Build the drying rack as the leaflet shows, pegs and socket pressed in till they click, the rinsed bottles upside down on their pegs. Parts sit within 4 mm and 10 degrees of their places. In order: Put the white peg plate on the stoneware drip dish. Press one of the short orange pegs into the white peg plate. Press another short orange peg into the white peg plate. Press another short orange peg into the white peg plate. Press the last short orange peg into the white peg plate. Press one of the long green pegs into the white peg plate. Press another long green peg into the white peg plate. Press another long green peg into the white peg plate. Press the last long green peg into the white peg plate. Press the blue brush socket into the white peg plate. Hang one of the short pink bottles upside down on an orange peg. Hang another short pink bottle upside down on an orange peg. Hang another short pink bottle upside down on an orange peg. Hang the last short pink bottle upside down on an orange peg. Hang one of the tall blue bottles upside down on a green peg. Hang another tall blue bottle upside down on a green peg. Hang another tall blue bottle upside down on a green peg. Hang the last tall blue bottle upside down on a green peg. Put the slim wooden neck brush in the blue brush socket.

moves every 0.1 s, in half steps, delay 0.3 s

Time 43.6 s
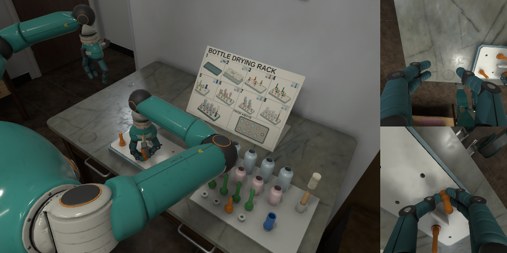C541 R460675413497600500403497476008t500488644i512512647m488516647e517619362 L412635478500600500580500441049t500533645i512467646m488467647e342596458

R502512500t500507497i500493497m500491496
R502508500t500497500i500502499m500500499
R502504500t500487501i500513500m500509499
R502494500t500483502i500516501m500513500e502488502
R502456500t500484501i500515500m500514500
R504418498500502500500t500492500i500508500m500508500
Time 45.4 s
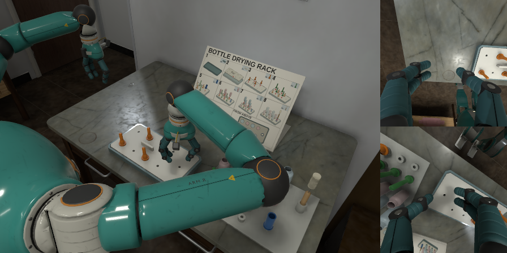C541 R494653390499600500400498506040t500471645i512528647m488528646e536603327 L412636479500600500580500441049t500533645i512467646m488467647e342596458

R589490435498522498500
R585494439498522498500
R573510447500520498500
R555524459500514498500
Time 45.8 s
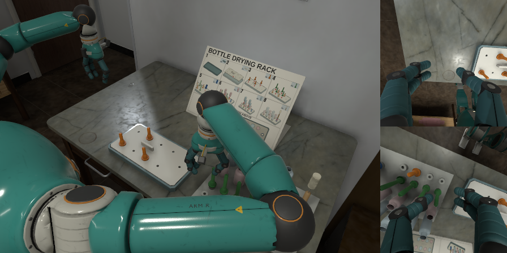C541 R516651374499600500403499526040t500471645i512528647m488528646e536595300 L412636479500600500580500441049t500533645i512467646m488467647e342596458

R532518478500508498500
hold
R500500500
hold
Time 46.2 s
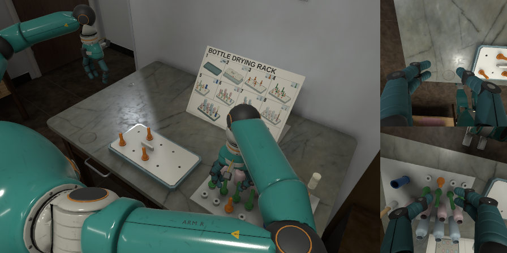C541 R530653364500600500407500538040t500471645i512528647m488528646e534592289 L412636478500600500580500441049t500533645i512467646m488467647e342596458

R500504500t500503500i500496500m500496500
R498524498t500504500i500495500m500495500e500500502
R496548496t500504500i500495500e502508504
R498556498500500500500t500504500i500495500m500495500e502512504
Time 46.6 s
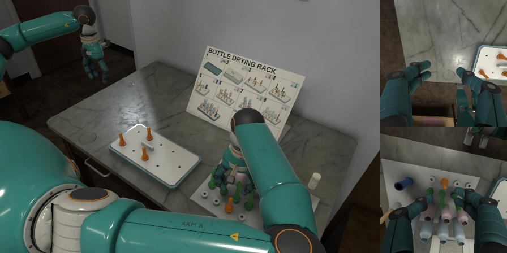C541 R530654364500600500408500538040t500471645i512528647m488528646e534592289 L412636479500600500580500441049t500533645i512467646m488467647e342596458

R500560498t500504500i500495500m500495500
R500560500t500504500i500495500
R500554500t500504500i500495500m500495500
R500546498t500504500i500495500m500495500
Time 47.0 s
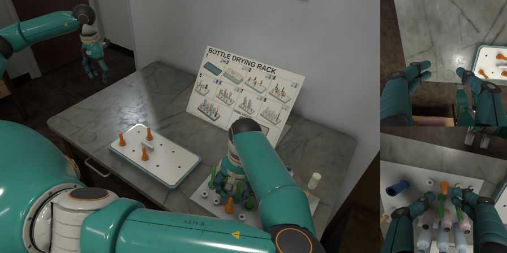C541 R530662363500600500408500538031t500475645i512523647m488523646e534593289 L412635479500600500580500441049t500533645i512467646m488467647e342596458

R500530500t500504500i500495500
R500516500t500504500i500495500m500495500
Rt500504500i500495500m500495500
Rt500504500i500498500
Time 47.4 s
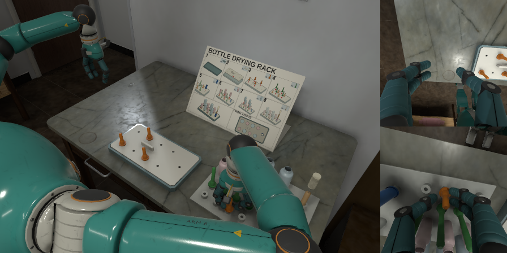C541 R530674363500600500408500538020t500480645i512517647m488518646e535598291 L412636479500600500580500441049t500533645i512467646m488467647e342597458

Rt500504501i500500499m500495500
Rt500501501m500500499
Rt500503498i500495498m500496498
R500494500t500507496i500492498m500493497
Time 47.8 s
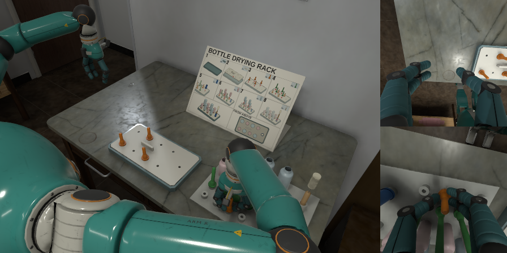C541 R530676363500600500408500538012t500485645i512514647m488514647e535598291 L412636479500600500580500441049t500533645i512467646m488467647e342597458

R500456500
R500412500t500504498i500496499
R498394502t500505498m500493498
R496400506t500506498i500497499
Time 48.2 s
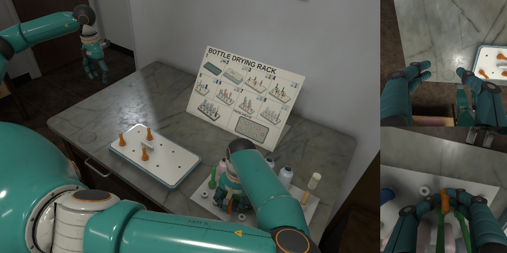C541 R530674363500600500408500538008t500487644i512510645m488513646e535597290 L412636479500600500580500441049t500533645i512467646m488467647e342597458

R482422524t500508497i500496499m500492498
R467448544500500502500t500509496i500495498m500492497
R453486565500500504500i500494498m500491497
R443520577t500510496m500490496e517530590
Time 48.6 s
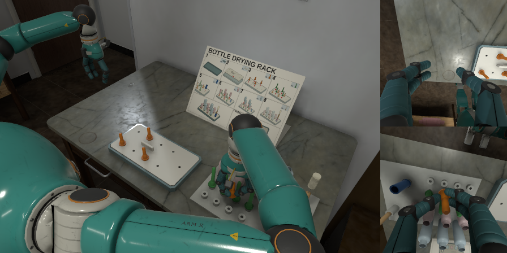C541 R530655364501600501408500538007t500487645i512510646m488513646e534592289 L412636479500600500580500441049t500533645i512467646m488467647e342597458

R439534581
R441536581500500502500
R439536579
R441532579
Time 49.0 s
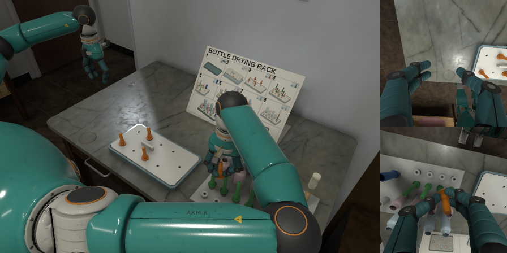C541 R518651379499600500408499538006t500487644i512509646m488513646e537598309 L412635479500600500580500441049t500533645i512467646m488467647e342596458

R441534579
R441534577502500502500
R439534579
R441534579e465522584
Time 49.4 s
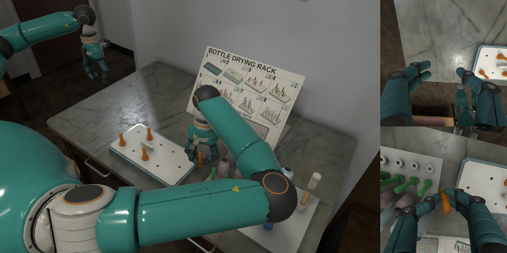C541 R505659396499600500408499538006t500487644i512509646m488513646e535607330 L412636479500600500580500441049t500533645i512467646m488467647e342596458

R441534579502500502500e461518581
R443530573
R465518542
R490504512
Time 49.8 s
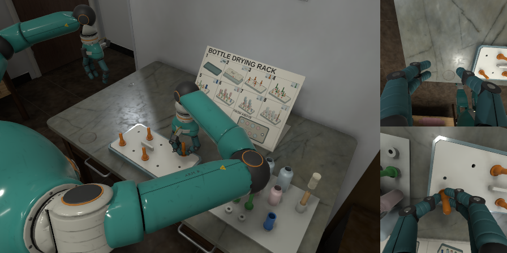C541 R492666414497600500408497538006t500487644i512509646m488513646e527612349 L412636479500600500580500441049t500533645i512467646m488467647e342596458

hold
hold
R498510502502500500500
R496520502502500498500
